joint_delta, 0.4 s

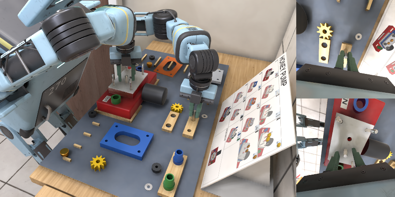R joints 151 -6 -101 103 -59 71 -20, 312 104 111, 0 0 -100, 86 51 -1, 40. L joints 124 13 -95 68 97 -90 -34, 597 65 60, 0 0 -100, 100 2 0, 11. Torso joints 398. Base. Camera 685 -585 626, -30 73 -62, 92 39 1

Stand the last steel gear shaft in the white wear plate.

R520519536486528544480519 L508499506497504489499497 B500500500
